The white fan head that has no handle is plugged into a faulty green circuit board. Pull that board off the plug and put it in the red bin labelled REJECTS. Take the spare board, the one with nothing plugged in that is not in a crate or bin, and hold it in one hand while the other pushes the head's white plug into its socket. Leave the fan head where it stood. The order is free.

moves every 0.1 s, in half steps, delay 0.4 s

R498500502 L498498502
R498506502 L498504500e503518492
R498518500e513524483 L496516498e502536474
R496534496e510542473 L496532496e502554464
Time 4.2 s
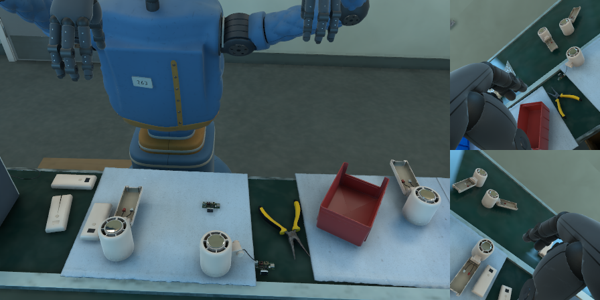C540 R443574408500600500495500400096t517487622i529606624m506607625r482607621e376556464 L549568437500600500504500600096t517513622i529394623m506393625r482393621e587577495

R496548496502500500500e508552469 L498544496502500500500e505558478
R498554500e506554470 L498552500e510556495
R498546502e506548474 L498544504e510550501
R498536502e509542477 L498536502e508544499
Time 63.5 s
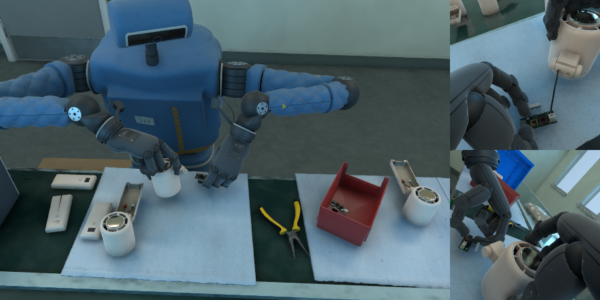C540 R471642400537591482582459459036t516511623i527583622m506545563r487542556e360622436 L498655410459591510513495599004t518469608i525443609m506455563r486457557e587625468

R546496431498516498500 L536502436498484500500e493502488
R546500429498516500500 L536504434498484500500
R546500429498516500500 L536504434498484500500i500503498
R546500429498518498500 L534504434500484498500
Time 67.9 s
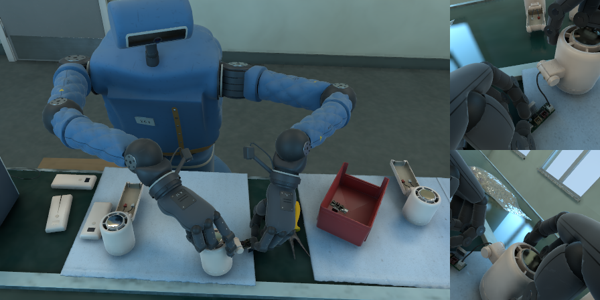C540 R499646355529591471563459435041t515507623i527586624m506545563r487542556e408624432 L522659368457590495480496598000t517464607i525444609m506457574r487460566e582626459

R496482506t502493499m500499508r500499506 L492500503500472498500
R493462508r500499506 L492500503500472500500
R483444517t501498500m500501504e499462508 L492500503500472500500
R472436530t500498500r500500503 L492500503500476498500
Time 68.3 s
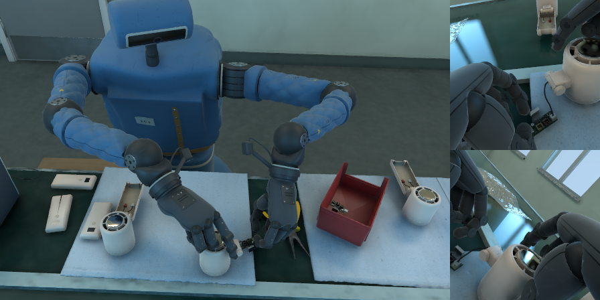C540 R499646355529591471563459435058t516497624i528598625m506544568r487541560e408624432 L522657368459590489467496594006t517470607i525437609m506457575r487460567e581625458

R457444547m500500502 L494498502500484498500
R446460558 L496498502500490500500
R442468560
R446470558 L498498502500498500500
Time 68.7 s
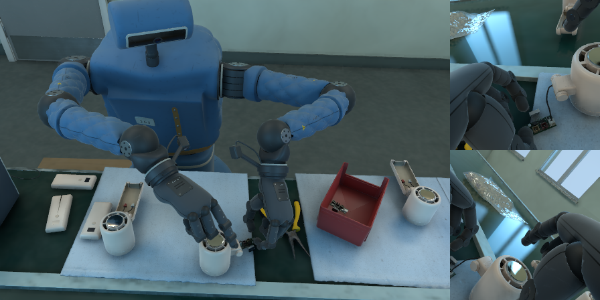C540 R496635358529591470563459435062t517493624i528599625m506544574r487540566e403616433 L521657368462590481448496585009t517472607i526436609m506457575r487460567e579624456

R455474549
R464480538
R479490521
R493496508
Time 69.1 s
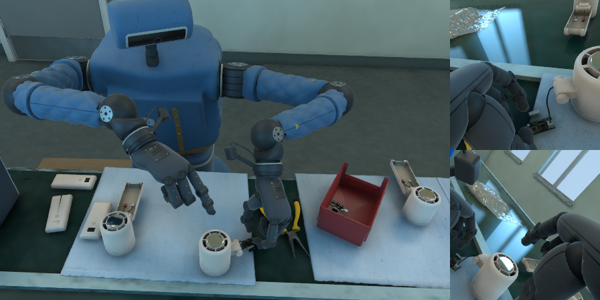C540 R485627370529591470563458435062t517493624i528599625m506544575r487540567e385609434 L521657368463590479444496583009t517472607i526436609m506457575r487460567e579623455

hold
hold
hold
hold
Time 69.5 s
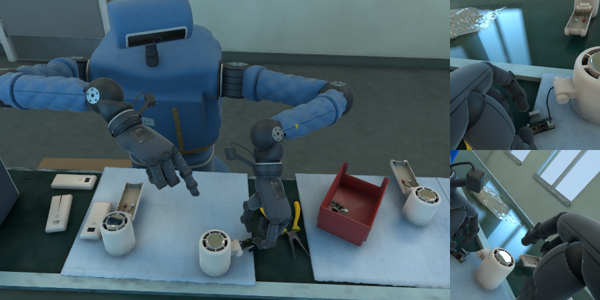C540 R480625375529591470563459435062t517493624i528599625m506544575r487540567e379607436 L521657368463590479444496583009t517472607i526436609m506457575r487460567e579623455

hold
R500500500
hold
R498498502
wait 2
L500506502500494500500e500500500
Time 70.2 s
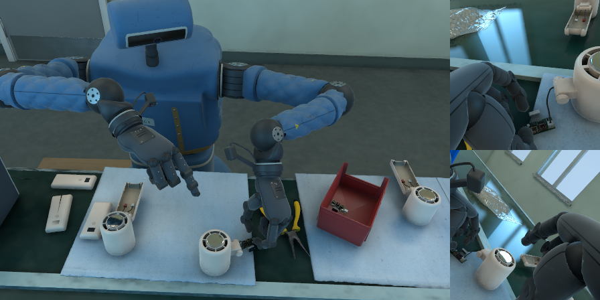C540 R480625374529591471564459435062t517493624i528599625m506544575r487540567e379607436 L521657368463590479444496583009t517472607i526436609m506457575r487460567e579623455

L502516504500490500500
L500520502500490500500
L498522500502492500500
L494514500
L494506500
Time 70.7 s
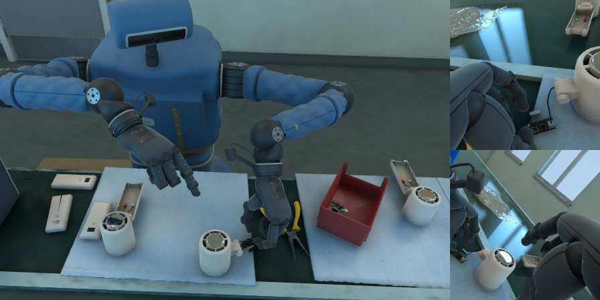C540 R480625374529591471564459435062t517493624i528599625m506544575r487540567e379607436 L521658368463590478441496581009t517472607i526436609m506457575r487460567e578623455

L494502500
Lt500501501
R498500502 Lt500501502
hold
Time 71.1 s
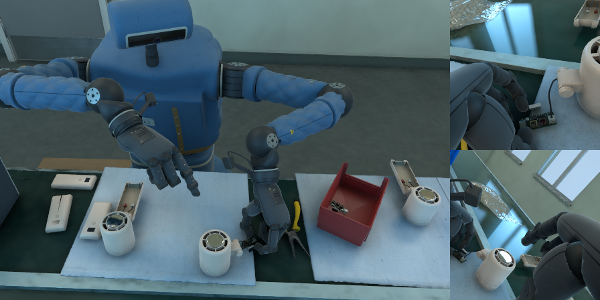C540 R480625374529591471563459435062t517493624i528599625m506544575r487540567e379607436 L521662368464591477438495578009t517471607i526436609m506457575r487460567e578624454

Lt500502502
hold
Lt500497501i499504500
Lt500496501
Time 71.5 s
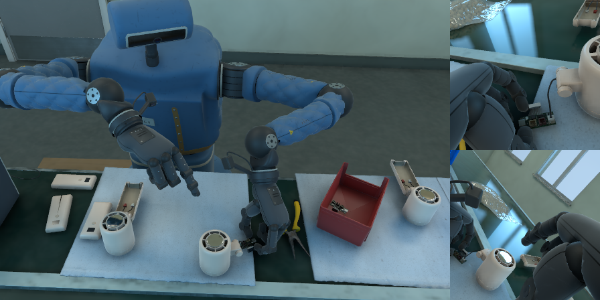C540 R480625374529591471563459435062t517493624i528599625m506544575r487540567e379607436 L521662368464591477438495578008t517471607i526436609m506457575r487460567e578624454

Li500505500
Li500505500
Li500505500
Lt500503500i500501500
Lt500500499i500502498m500500499r500500499
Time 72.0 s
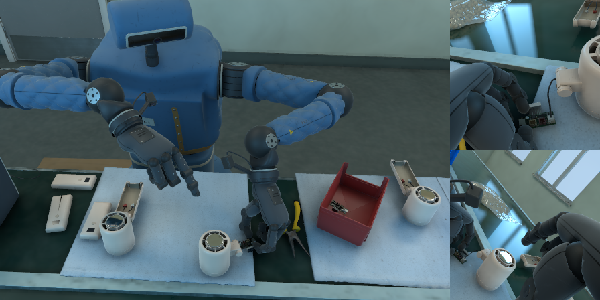C540 R480625374529591471563459435062t517493624i528599625m506544575r487540567e379607436 L521662368464591477438495578004t518468607i525440609m506457575r487460567e578624454

Lt500497498i500504497m500500497r500500497
Lt500496498i500505497
L498502502t500496499m500500497r500500497
Lt500494499i499506498m500500497r500500497
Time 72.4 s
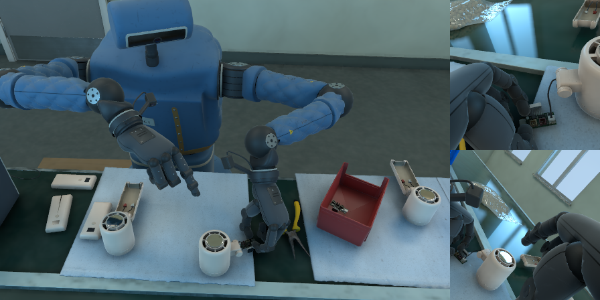C540 R480625374529591471563459435062t517493624i528599625m506544575r487540567e379607436 L521662368464591477438495578003t518469607i525442609m506457575r487460567e578624454

Lt500495499m500500497r500500497
Lm500500497r500500497
Lm500500497r500500497
hold
Lm500500497r500499498
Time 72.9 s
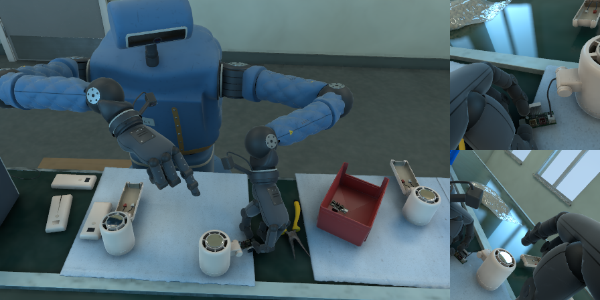C540 R480625374529591471564459435062t517493624i528599625m506544575r487540567e379607436 L521662368464591477438495578003t518469607i525442609m506457570r487460562e578624454

hold
L498500502
L498498502i500506497m500499498r500499498
L496490502
L494480502
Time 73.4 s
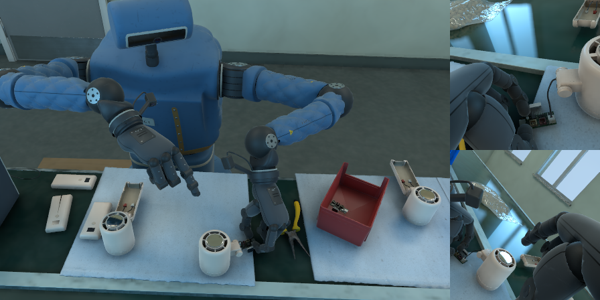C540 R480625374529591471563459435062t517493624i528599625m506544575r487540567e379607436 L521662368464591477438495578003t518469607i525442609m506456565r487459558e578624454

L492476503t500496499i500504498r500499499
L492482503t500497499i500502498m500500501r500499501
L490494503m500500502r500500502
L488504505m500500503r500501503
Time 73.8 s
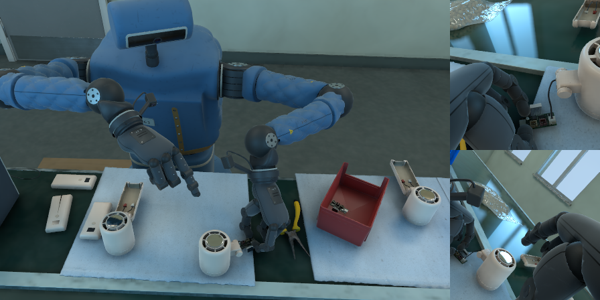C540 R480625374529591471564459435062t517493624i528599625m506544575r487540567e379607436 L520660368464591478438495578004t517469607i525443609m506455564r487458557e577623453

L490512505i500502499
L494516502
L496514502
L496510502e502502502
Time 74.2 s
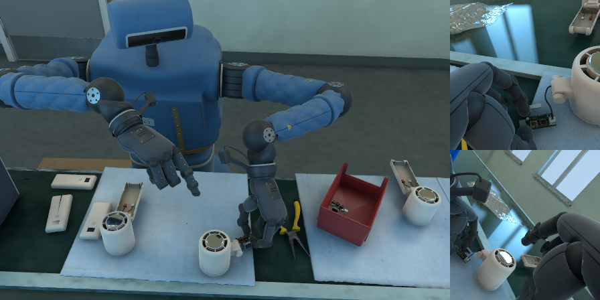C540 R480625374529591471564459435062t517493624i528599625m506544575r487540567e379607436 L519659368464591478438495578003t517469608i525443608m506456565r487458558e576622453

L498506502
Lt501497499i500504499m500500501r500500501
Lt501496499i500504498
Li500505498m500500499r500499499
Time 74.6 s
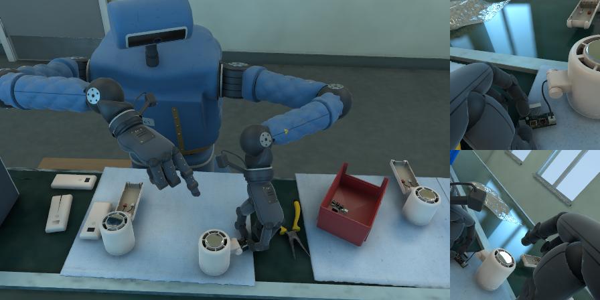C540 R480625374529591471563459435062t517493624i528599625m506544575r487540567e379607436 L518662368464591477438495578003t517469607i525442609m506455567r487459559e576623452

Lt501495498i500506497m500500498r500499498
L498498502t501495499m500500497
Lr500500498
Lt501494498
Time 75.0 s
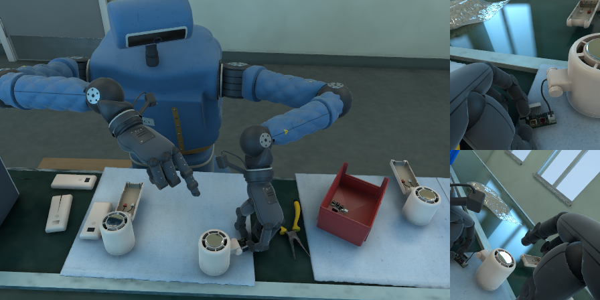C540 R480625374529591471563459435062t517493624i528599625m506544575r487540567e379607436 L518662368464591477438495578003t517469607i525442609m506455567r487458560e576623453

Lm500500499
Lt501497499i500503498
Lt500499500i500501500m500500501r500500501
Lt500501500i500499500m500500501
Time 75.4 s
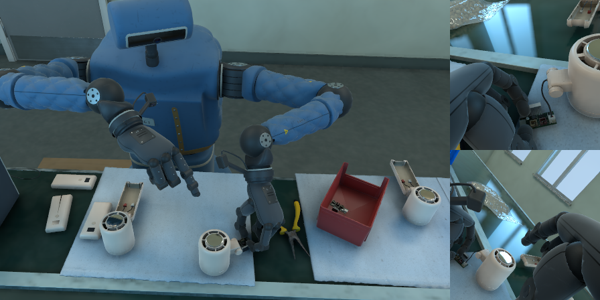C540 R480625374529591471563459435062t517493624i528599625m506544575r487540567e379607436 L518662368464591478438495578003t517469608i525443609m506455564r487458557e576623453

Lt500502500i500498500
Lt500503500i500497500
Lt500504500i500497500
Lt500506501i501496500
Lt500504500
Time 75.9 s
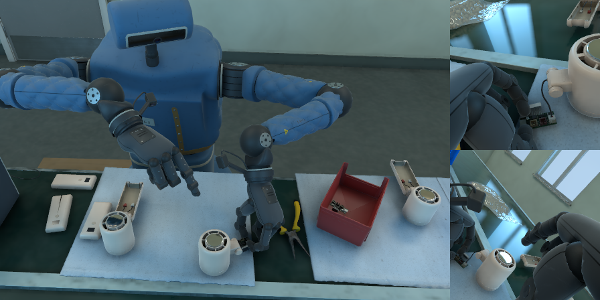C540 R480625374529591471564459435062t517493624i528599625m506544575r487540567e379607436 L518662368464591478438495578004t517469607i525442609m506455565r487458558e576623453

Lt500501500i500497500
Lt500499500i500499500
Lt500498500
hold
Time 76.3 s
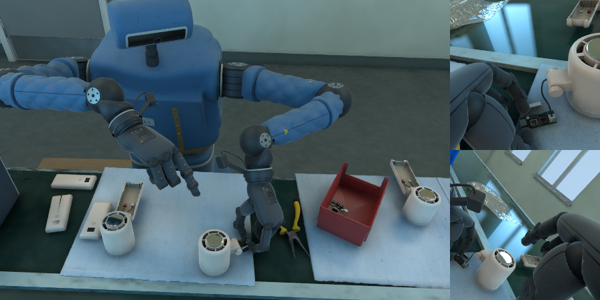C540 R480625374529591471563459435062t517493624i528599625m506544575r487540567e379607436 L518662368464591478438495578012t517475608i525437609m506455565r487458558e576623453

hold
L510488507
L521472513
L527448516i500499500m500501504r500501503
L527430516m500500506r500501505
L527424516m500500506r500502506
L525428516m500500506r500501505e509480517
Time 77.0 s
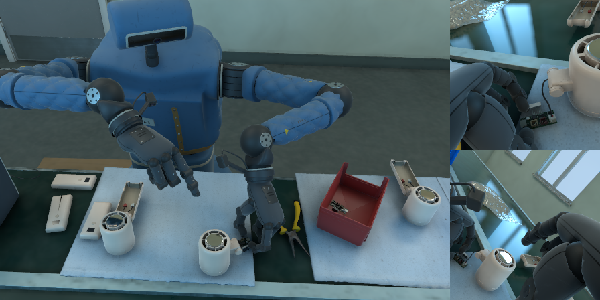C540 R480625374529591471563459435062t517493624i528599625m506544575r487540567e379607436 L520660369464591478438495578010t517473608i525437609m506455565r487458558e578623455

L521438513r500501504
L515450511m500500503
L506474506t500499500
L502490504m500500501
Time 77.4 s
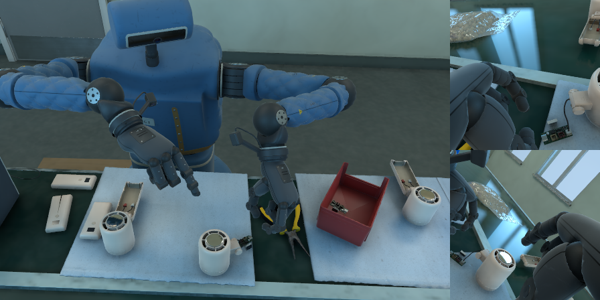C540 R480625374529591471564459435062t517493624i528599625m506544575r487540567e379607436 L526646372464591478438495578010t517472608i526436609m506456571r487459563e580619459

L498498502
hold
hold
hold
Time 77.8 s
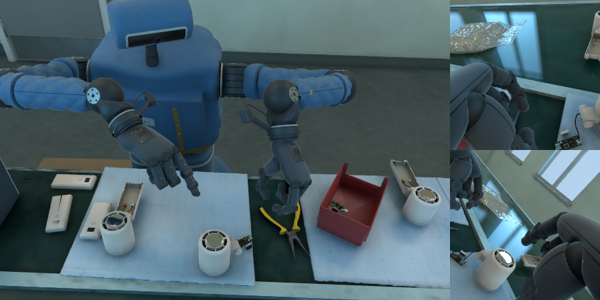C540 R480625374529591471563459435062t517493624i528599625m506544575r487540567e379607436 L529637374464591478438495578010t518472608i526436609m506456574r487460566e580617460

hold
hold
hold
hold
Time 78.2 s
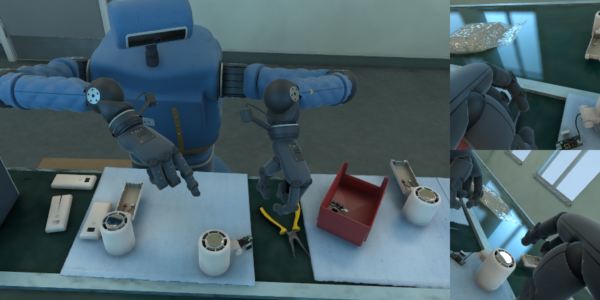C540 R480625374529591471564459435062t517493624i528599625m506544575r487540567e379607436 L529637374464591478438495578009t518472608i526436609m506456575r487460566e580617460

hold
hold
hold
hold
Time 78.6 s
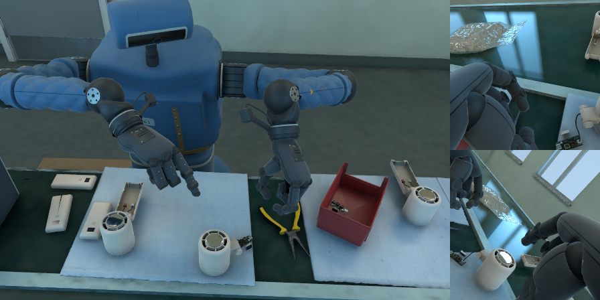C540 R480625374529591471564459435062t517493624i528599625m506544575r487540567e379607436 L529637374464591478438495578009t518472608i526436609m506456575r487460566e580617460

done
